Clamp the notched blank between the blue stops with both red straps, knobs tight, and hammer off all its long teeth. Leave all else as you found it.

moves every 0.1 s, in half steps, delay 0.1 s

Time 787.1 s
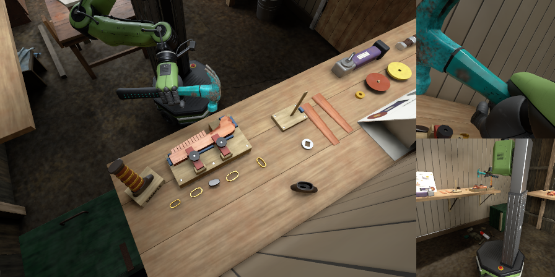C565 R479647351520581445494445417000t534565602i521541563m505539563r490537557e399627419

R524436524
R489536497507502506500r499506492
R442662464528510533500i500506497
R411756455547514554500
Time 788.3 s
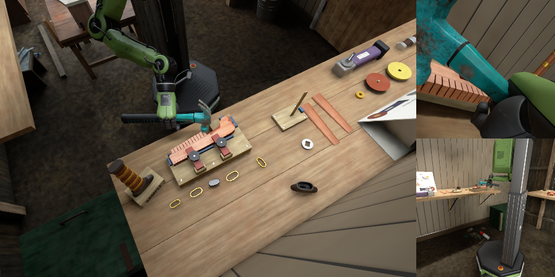C565 R467690350500595469501469405000t534565602i521542563m505540565r490537561e406648431

Rm500509497
hold
R495500496i500504496r499505488
R507446492492502500500m501509498
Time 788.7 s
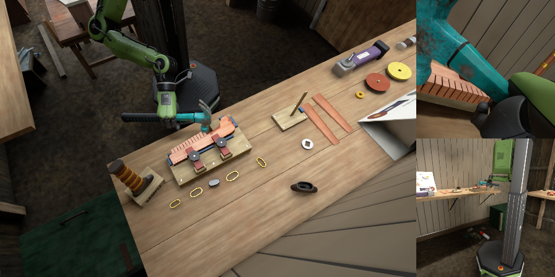C565 R467690350499595468501468405000t534565602i521542563m505540564r490537561e405649430

R521374485478502489500
R538328492469500478500r500506490
R548322514469496472500
R552332536471492471500
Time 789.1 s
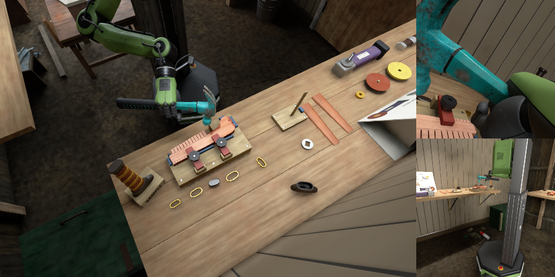C565 R474660348511587451496451413000t534565602i521541563m506539563r490537557e400635422

R551346546475490472500
R535400536483492480500r499506492
R512466514494496492500i501506496m499510500
R470590481515504519500
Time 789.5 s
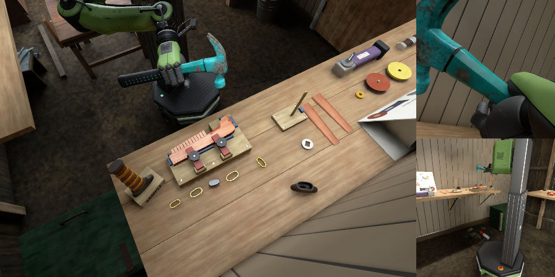C565 R482639354524577442494441419000t534565602i521541563m506539563r490537557e398621417

R426708453537512544500r499506493
R414782466553512553500i500506496
R432798511561506547500
R464710535546500528500
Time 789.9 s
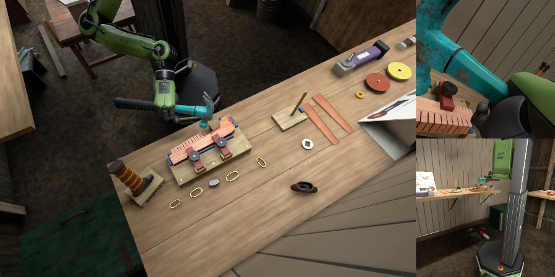C565 R465689349493595469502469405000t534565602i521542563m505539564r490537560e406649430

R503496511500498500500r499507491
R499506489503502503500r499506490 B500500500
hold
Ri500505496
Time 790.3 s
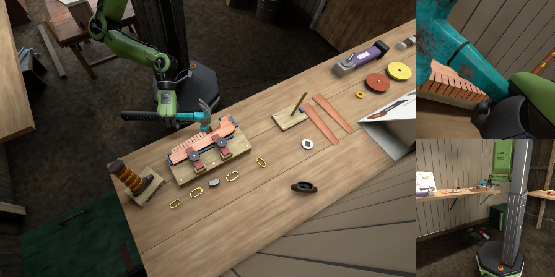C565 R467690351499595469500469405000t534565602i521542563m505540564r490537561e405650431

R494502498r500506489
hold
R500478494499502504500
R513410485485502494500m500509498
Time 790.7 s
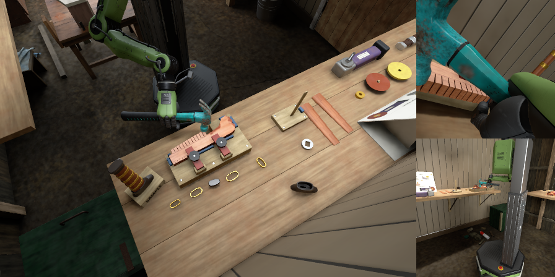C565 R467690351499595469500469405000t534565602i520542563m505540564r490537561e405650431

R530346484472500481500i500505496
R546320501468496474500
R551330525469492470500
R553340541471488471500
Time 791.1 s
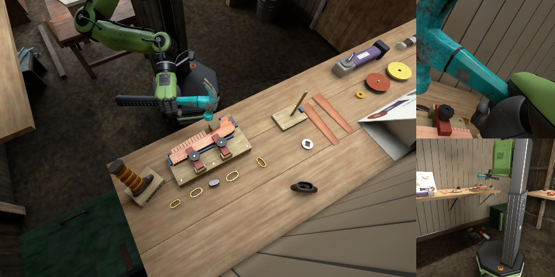C565 R475656349513585449495449414000t534565602i520542563m505540563r490537558e400632421

R546372541478486475500
R528432527490492485500
R494524500505500504500m501510499
R448650466526510533500
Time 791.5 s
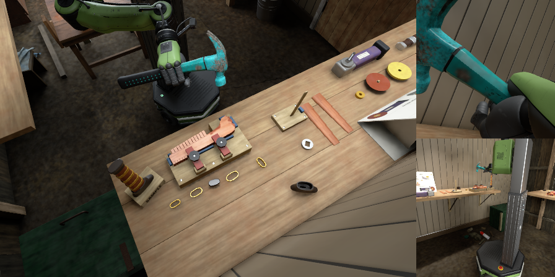C565 R482639354525577442495441419000t534565602i520541563m505539563r490537558e397620417

R414750452545514551500r499506493
R419798486558510550500
R443782529561504541500
R488602526523500513500
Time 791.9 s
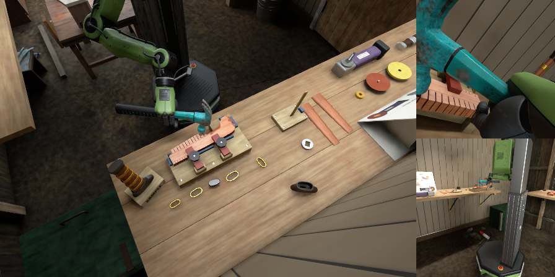C565 R466691350496595470501470405000t534565602i520543564m506541565r490538565e406651431

R502496499500500500500 B500500500
Rm499508497
hold
hold
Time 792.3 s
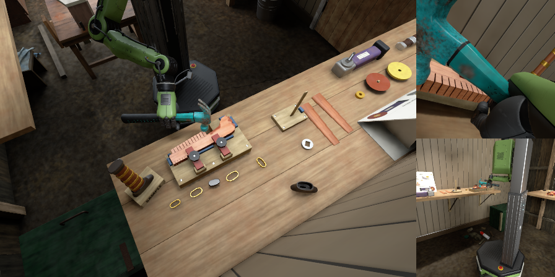C565 R467691350500595468500468405000t534565602i520542563m506540564r490538561e405650431

Rr500505489
R495502496i501504496
R505454491494500500500r500505488
R520382483480500490500
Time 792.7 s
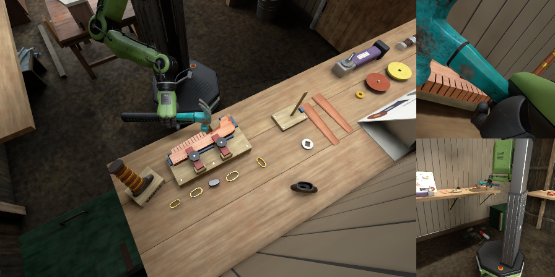C565 R467688350500594467500467406000t534565602i521542563m506540563r490537559e404648430

R539328488471500479500
R551318511469496472500r499506492
R553330532471490471500
R554344545473486471500
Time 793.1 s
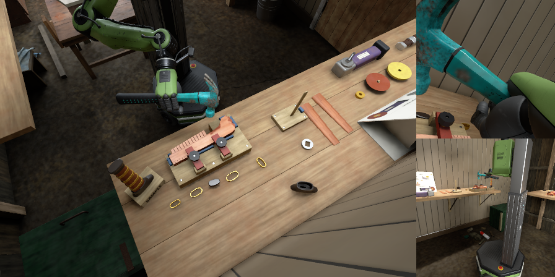C565 R477653350516584448496447415000t534565602i521541563m506539562r490537557e399631421

R539394537483490478500m499510500
Rr499506493
R475572484513504514500i500506496
R432686455532512541500
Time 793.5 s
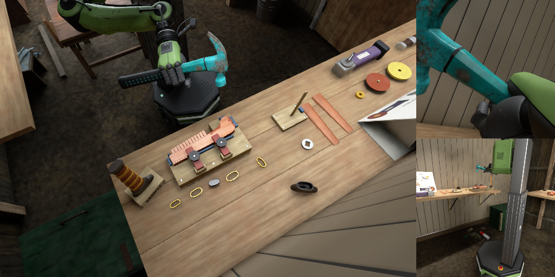C565 R480643353522580444496443418000t534565602i521541563m505539563r490537558e398625418

R411766462549514554500
R429786502559508548500r499506493
R456748535554502535500
R496556520513498506500
